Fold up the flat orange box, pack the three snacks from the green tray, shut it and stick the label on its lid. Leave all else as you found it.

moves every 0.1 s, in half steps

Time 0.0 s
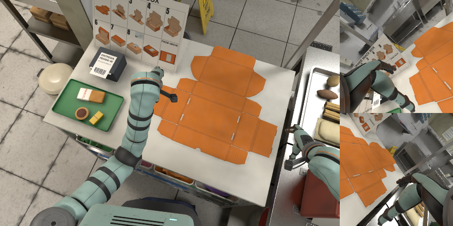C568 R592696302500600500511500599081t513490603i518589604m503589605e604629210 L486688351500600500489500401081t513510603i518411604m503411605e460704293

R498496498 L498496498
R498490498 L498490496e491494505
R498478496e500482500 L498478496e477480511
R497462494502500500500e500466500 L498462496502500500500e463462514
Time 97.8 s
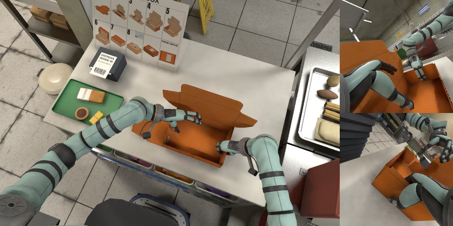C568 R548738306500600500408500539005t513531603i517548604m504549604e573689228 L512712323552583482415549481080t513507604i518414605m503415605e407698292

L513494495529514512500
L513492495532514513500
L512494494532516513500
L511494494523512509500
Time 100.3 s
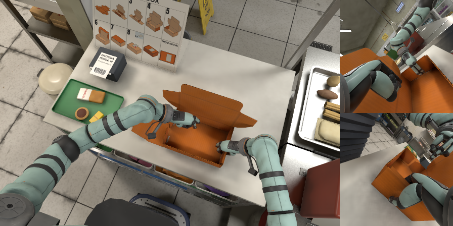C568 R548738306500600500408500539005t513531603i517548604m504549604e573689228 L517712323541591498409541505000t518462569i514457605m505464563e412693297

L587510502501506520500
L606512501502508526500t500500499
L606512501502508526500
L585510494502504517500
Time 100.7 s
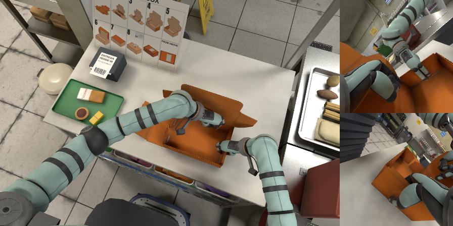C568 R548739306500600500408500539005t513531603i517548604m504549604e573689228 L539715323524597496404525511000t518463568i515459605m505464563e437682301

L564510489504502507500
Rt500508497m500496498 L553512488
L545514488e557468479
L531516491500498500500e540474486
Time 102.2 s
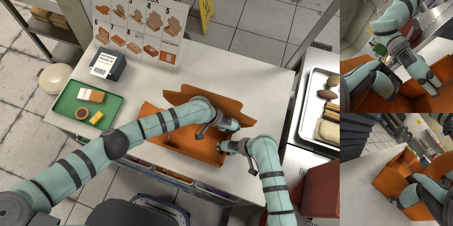C568 R548739306500600500408500539005t513531603i517548604m504549604e573689228 L552721321522597497403522511000t518463568i515459605m505464563e454673296

L496500497
L495502498
L496502500e499494503
L496504500e502490504
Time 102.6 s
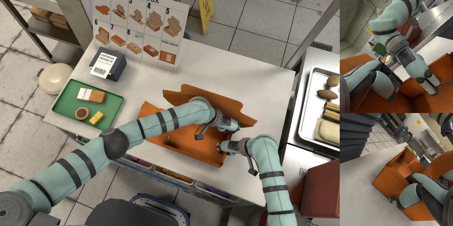C568 R548739306500600500408500539005t513531603i517548604m504549604e573689228 L551722321522597497403522511000t518463568i515459605m505464563e454673296

L496506500e503494501
L497506499e504496498
L497508499e505496497
L496512497e505498497
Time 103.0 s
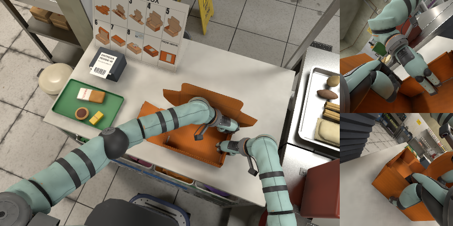C568 R548739306500600500408500539005t512531603i517548604m504549604e573689228 L551723321523597497403523511000t518463568i515460605m505464563e454672297

L496516497i499500500e506498495
L496520500e508500494
L496524500e507502492
L496526500e507504492
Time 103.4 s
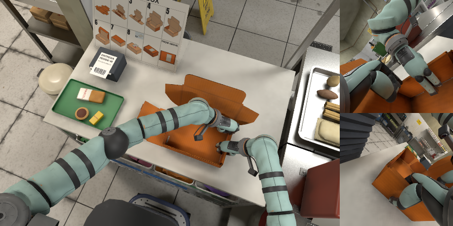C568 R548739306500600500408500539005t512531603i517548604m504549604e573689228 L551723321524597497403524511000t518463567i515460604m505464563e455671297

L496526500e506504490
hold
hold
hold
L496528500i499498500
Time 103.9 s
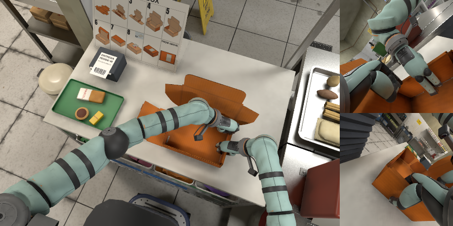C568 R547739306500600500408500539005t512531603i517548604m504549604e573689228 L551723321524597497404524511000t518463567i515461604m505464563e455670297

L496532500
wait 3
Li499497501
hold
Rt502508498
Li499497501
L496528500
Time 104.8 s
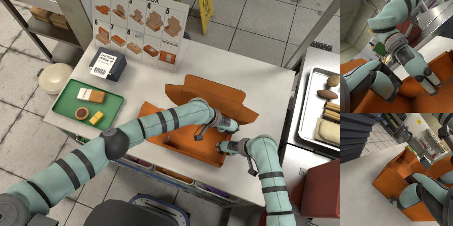C568 R547739306500600500408500539005t512530603i517548604m504549604e572689228 L551723321524597497404524511000t518463567i515461604m505464563e456670296

L494516501503500505500i499496501e497498504
L489502501e484492517
Rt503509498i500494498m500495498 L467484501i499496501e447496541
L436466499501500502500i499497501
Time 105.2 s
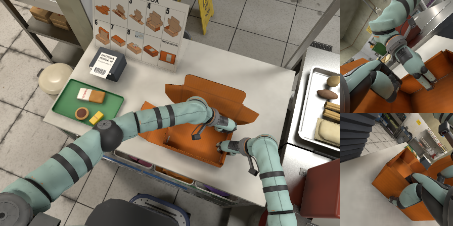C568 R548739306499600500408500538005t513531603i518548604m504549604e573689228 L547721321522598499403522511000t518463567i514460605m505464563e450669301

L411454494i500498501
L405454491498502501500i500501500
L436470490
L475488495
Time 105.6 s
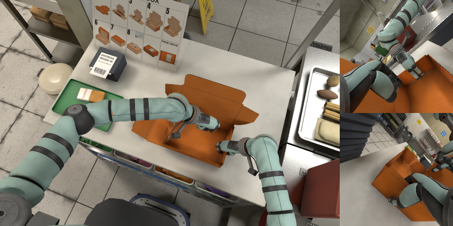C568 R547739306500600500408500539005t513530604i518547604m504548604e573689228 L532714320522598499403522511000t518463567i514460605m505464563e430666312

hold
hold
hold
hold
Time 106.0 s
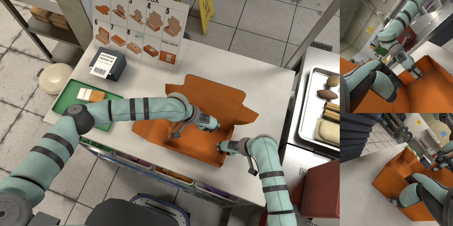C568 R548739306500600500408500538005t513530604i518548604m504548604e573689228 L532714320521598498403521511000t518463567i514460605m505464563e429666313

L533504512
Rt501510497m500496499 L567512524499498498500
L566514510
L552514496
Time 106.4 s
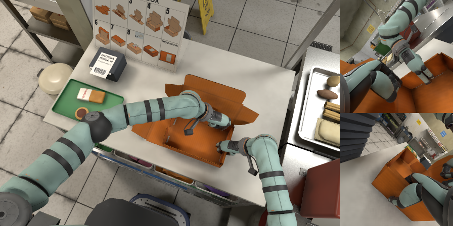C568 R548739306500600500408500538005t513531604i518548604m504549605e573689228 L544717323521598497403522511000t518463567i514460605m505464563e442667307

L544512489
L539512489
L525514492
L511514494502500499500
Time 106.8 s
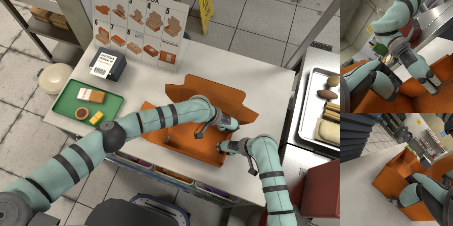C568 R548739306500600500408500538005t513531604i518548604m504549605e573689228 L551721321522598497403522511000t518463567i514460605m505464563e453668300

L501508497
hold
hold
hold
L497498499
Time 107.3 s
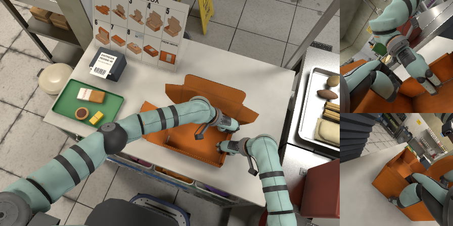C568 R548739306500600500408500539005t513531604i518548604m504549605e573689228 L551722321522598498403522511000t518463567i514460605m505464563e454668299

L497502499
L497504499
L497504499
L498506496
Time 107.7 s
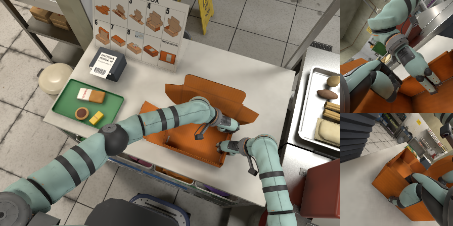C568 R548739306500600500408500538005t513531604i518548604m504549605e573689228 L551723321522598498403522511000t518463567i514460605m505464563e455669298

L498508496
L496512497e505498497
L496514497e505498497
L496518497e508502494
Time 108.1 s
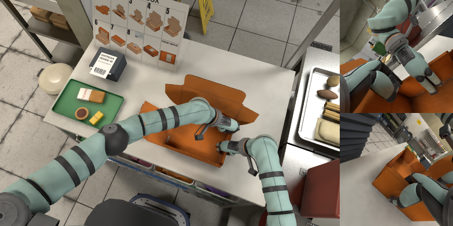C568 R548739306500600500408500539005t512531604i518548604m504549605e573689228 L552723321523597498403523511000t518463567i515460604m505464563e455668298

L496522497i500499500e511504490
L495526498e510506488
L495530498e510508488
Li500498501
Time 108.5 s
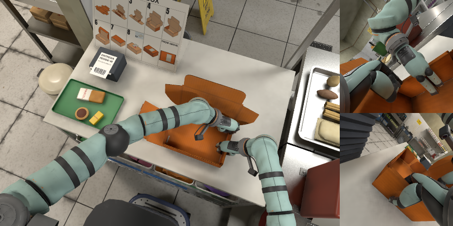C568 R547739306500600500408500539005t512531604i518548604m504549605e572689228 L552723321523597497403524511000t518463567i515461604m505464563e456667298

Li499496501
Li500497501
L496530497i500498501
hold
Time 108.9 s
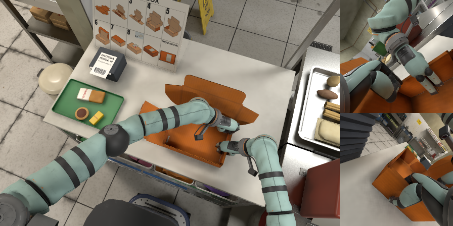C568 R547739306500600500408500539005t512531604i518548604m504549605e572689228 L552723321523597497403524511000t518463567i515461604m505464563e456667298

hold
L495532498
L495534498
Li499497501
hold
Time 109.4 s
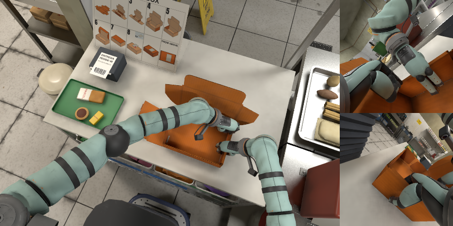C568 R547739306500600500408500539005t512531604i518548604m504549605e572689228 L552723321524597497403524511000t518463567i515461604m505464563e457667298

hold
L496516497i499496501e499498503
L496500497e490488514
L499482498
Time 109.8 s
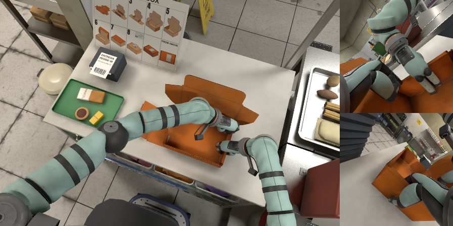C568 R548739306500600500408500539005t513531604i518548604m504549605e573689228 L551723321522597497403522511000t518463567i514460604m505464563e455666300

L493466499500500500500i499496501
L460458501500496496500i500498501
L423460504500492491500
L405464504499492489500i500501500e388460565
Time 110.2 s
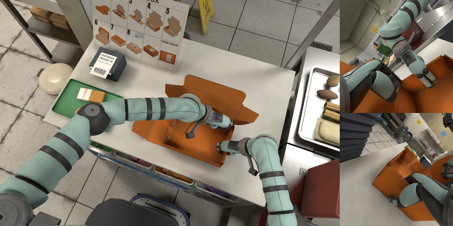C568 R548739306500600500408500539005t513531604i518548604m504549605e573689228 L541715322526596499404526507000t518463567i514458605m505464563e442660310

R496500497 L402466506499492489500i500501500
L403468505497492490500
L404470503496492488500
L403478503497496490500
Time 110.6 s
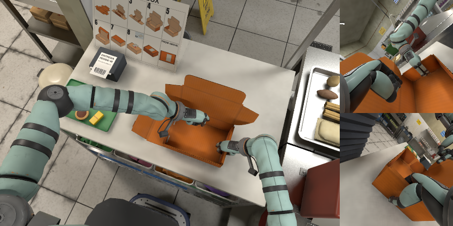C568 R548739306500600500408500539005t513531604i518548604m504549605e573689227 L524709324534594500406534501000t518463567i514460605m505464563e419650319

L401488504498500492500e401490504
Rt502509496m500495497 L399492505499500494500
L399494505499500494500
L402492506499502494500
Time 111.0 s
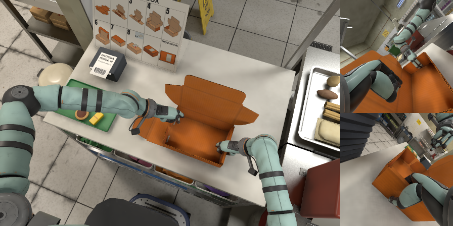C568 R548739306500600500408500539005t513531603i518548604m504548604e573689227 L499707327540592500408540500000t518463567i514460605m505464563e396649318

L408494505499502494500
L443496503500500496500
hold
Rt502508498i500496499m500496499 L499498498
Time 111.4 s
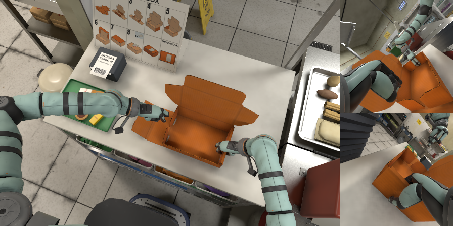C568 R547739306500600500408500539005t513530603i518548604m504548604e573689227 L489707328542591500409542500000t518463567i514460605m505464563e383655313

Rt501506499i500497499m500497499
Rt501504499i500498499m500498499 L501498497
Rt500501499i500499499m500499499
Rt500500499i499500500m500500499
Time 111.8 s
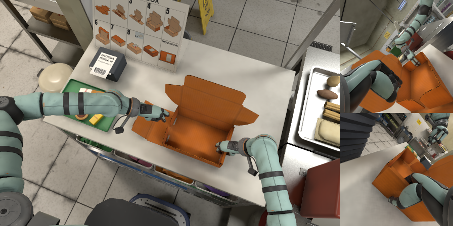C568 R547739306500600500408500538007t513530603i518549604m503549604e573689227 L489707328542591500409542500000t518463567i514460605m505464563e383655313

Rt500499500i500501500m500501500
Rt500498500i500502500m500502500
Rt500497500i500502500m500503500
Rt500494500i500506500m500507500
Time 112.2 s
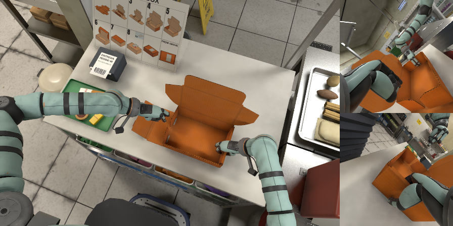C568 R548739306500600500408500539012t513527603i518551604m503552604e573689227 L490707328542591500409542500000t518463567i514460605m505464563e383655313

Rt500489501i500511501m500512501
Rt500490501i500511501
hold
hold
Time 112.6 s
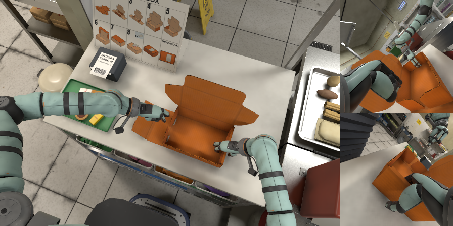C568 R547739306500600500408500539033t513517604i518562605m503563605e573689227 L490707328542591500409542500000t518463567i514460605m505464563e383655313

Rt500498500
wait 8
R500496496
hold
hold
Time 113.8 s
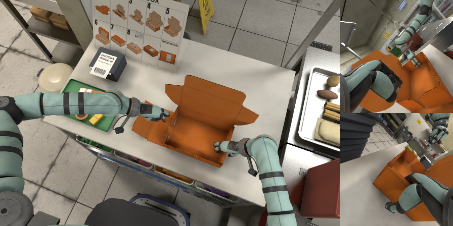C568 R548739306500600500408500539035t513516604i518563605m503563605e573689227 L490707328542591500409542500000t518463567i514460605m505464563e383655313

hold
R499470498
R499442498
R499434498
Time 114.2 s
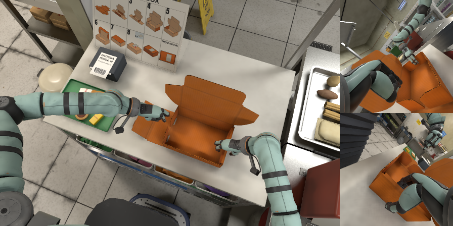C568 R548731306500600500408500539035t513516604i518563605m503563605e575687227 L490707328542591500409542500000t518463567i514460605m505464563e383655313

R497434499
R496438500
R493446504501506502500
R476464515502518504500
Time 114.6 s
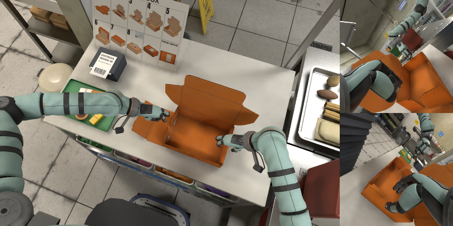C568 R546719307500600501409500542035t513516604i518563605m503563605e579682228 L490707328542591500409542500000t518463567i514460605m505464563e383655313

R460484523503528505500
R452492529503534505500
R450492530505534504500
R451492528505534506500
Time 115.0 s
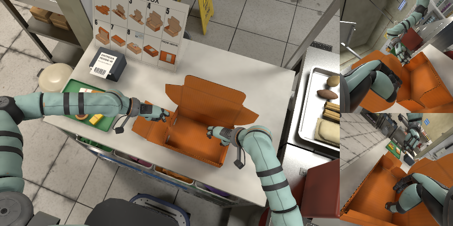C568 R536718314496600503423495563035t513516604i518563605m503563605e576684230 L490707328542591500409542500000t518463567i514460605m505464563e383655313

R453494527505534506500
R460506523505528504500
R468520517504520503500
R480538508
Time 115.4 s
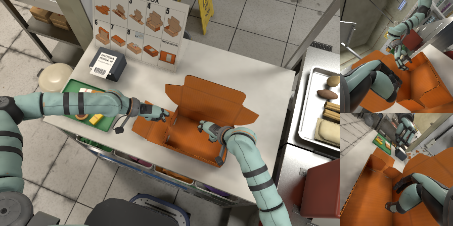C568 R528721319494600506436491576035t513516604i518563605m503563605e571689231 L490707328542591500409542500000t518463567i514460605m505464563e383655313

R488552504500504500500e470530495
R491560500
R493560499502500499500
R495550498
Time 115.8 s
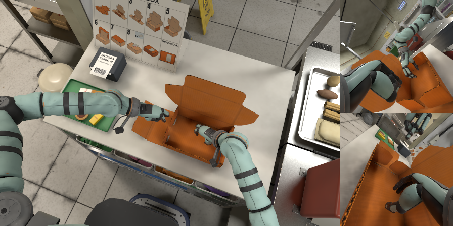C568 R526734319494600506437491577035t513516604i518563605m503563605e566694230 L490707328542591500409542500000t518463567i514460605m505464563e383655313

R496538500
R497528499
R499522498
R501518497
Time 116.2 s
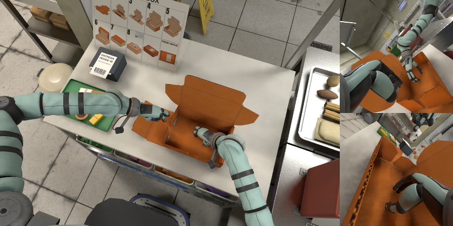C568 R526740320494600507437491577035t513515604i518563605m503563605e563697230 L489707328542591500409542500000t518463567i514460605m505464563e383655313

R500518496
hold
R499518498
R500518500t501499501
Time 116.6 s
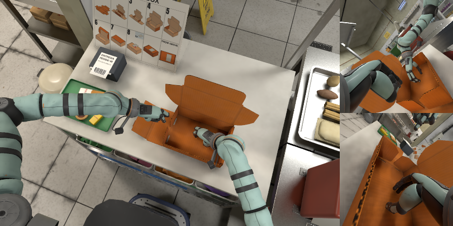C568 R526740319495600506437492577034t512516604i518563605m503563605e563697230 L489707327542591500409542500000t518463567i514460605m505464563e383655313

hold
Rt501499502
Lt499500507i499493502m500500503
Lt498507525i499477504m499496518
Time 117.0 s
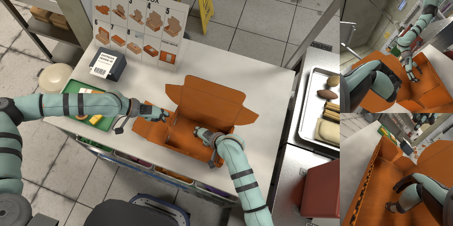C568 R526740320495600506437492577034t513516604i518563605m503563605e563696231 L489707327542591500409542500000t518463569i514458605m505464564e383655313

Lt496528536i500462502m499477536
Lt496543528i502465499m499456537
Lt497539512i503473496m500456523
Lt499525500i502485496m499469507
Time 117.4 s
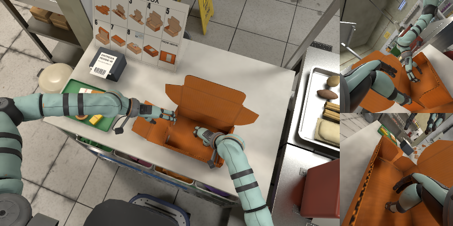C568 R526740320496600506436493577034t513516605i518563605m503563605e563696231 L489707327542591500409542500072t513503605i516416606m504421606e383655313

Li502492498m500484500
Lt500505499
hold
hold
hold
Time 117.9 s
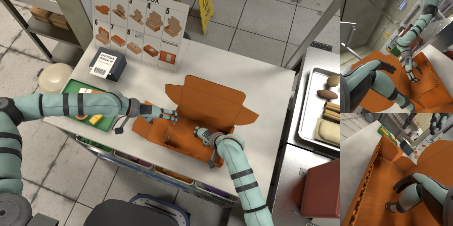C568 R526740320496600506436493577034t513516605i518563605m503563605e563696231 L489707327542591500409542500081t513511603i517411604m504411605e383655313

Rt501498500 L465516519500510500500t500495501i500508501m500505500
L428532535501522502500t500490501i500514501m500510500
L413534541500526500500t500488501i500514501m500512500
L411534542500526500500t500487500i500512500m500512500
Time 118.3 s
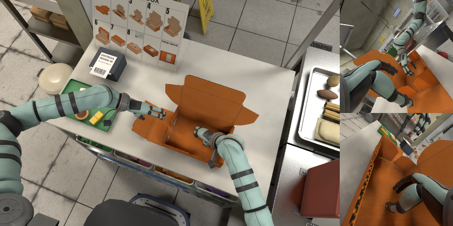C568 R526740320495600506436493577035t513516604i518563605m503563605e563696231 L477712333541591495410541512067t513501605i517424605m504420605e377666307

L413536541500526500500t500488500i500512500m500512500
L419538540501524502500t500488500i500511500m500512500
Rt501499501 L439548530499518503500t500488500i500505500m500512500e516538487
L460558519499512503500t500496500i500505500m500505500e526552484
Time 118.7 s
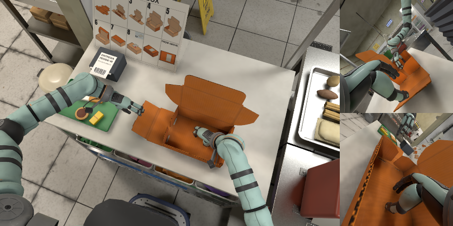C568 R526740320496600506436493577035t513515604i518563605m503563605e563696231 L461720340540591489413541526042t513489605i517436605m504433605e376673303

L486558507500506500500t500497500m500505500e531550486
L506552499t499500500i500501500m500501500e528538490
Rt501499502 L520536494499500498500t500491499i500506499m500504499
L527524491498500496500t500498500i501501500m500501500
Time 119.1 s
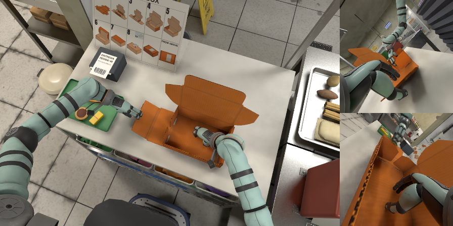C568 R526740320496600506436493577035t513515604i518563605m503563605e563696231 L459732341540590486414543529032t513483605i517439605m504439605e383682301

L527518491498500496500t501493499i500505499m500503499
L525516492498500496500t500501500i500498500m500499500
L518510495m500499500
Rt501498500
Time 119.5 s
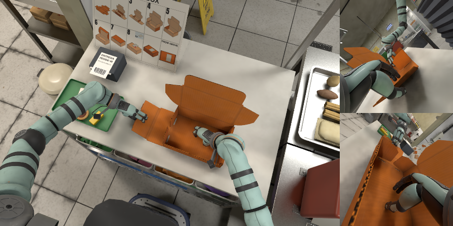C568 R526740320496600506436493577034t513516605i518563605m503563605e563696231 L464736339543589485416545529028t513480604i517441605m504440605e387685300

hold
L500498500
Lt500498500i500502500m500502500
Lt500496500i500504500m500504500
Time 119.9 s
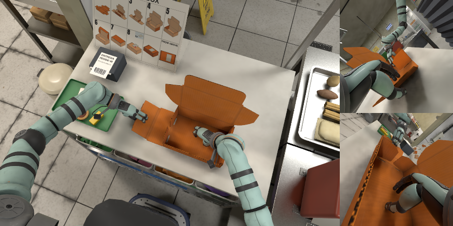C568 R526740320496600506436493577035t513515605i518563605m503563605e563696231 L464736339543589485416545529029t513481604i517440605m504439605e387685300

Lt500496500m500504500
Lt500496500i500504500m500504500
Lt500497500i500504500m500504500
Lt500497500i500504500m500504500
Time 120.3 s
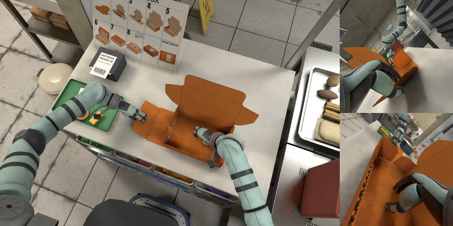C568 R526740320496600506436493577035t513516605i518563605m503563605e563696231 L464736339543589485416545529020t513477604i517444605m504444605e387685300

Lt500497500i500504500m500504500
Rt501498500 Lt500497500i500504500m500504500
Lt500496500i500504500m500504500
Lt500496500i500504500m500505500
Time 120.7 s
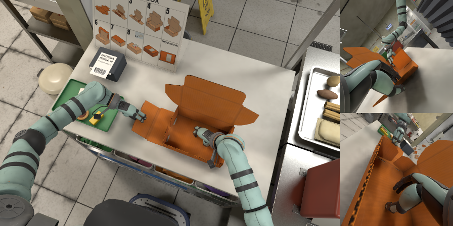C568 R526740320496600506436493577035t513515604i518563605m503563605e563696231 L464736339543589485416545529011t513473604i517450605m504449605e387685300

Lt500496500i500504500m500505500
Lt499496500i500505500m500505500
Lt499500500i500505500m499500500
Rt501498501 Lt500494498i500504499m500503499
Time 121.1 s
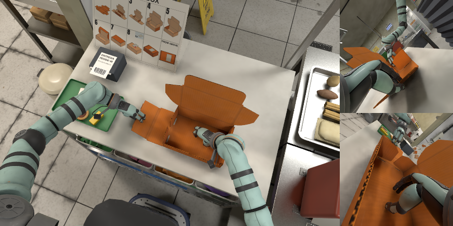C568 R526740320495600506436492577035t513515604i518563605m503563605e563696231 L464736339543589485416545529005t513471605i517453606m504453606e387685300

Lt503479491i499512494m500507496
Lt505467482i499520488m501512493
Rt501498502 Lt505465479i499523486m501514492
Lt505468481m500515492
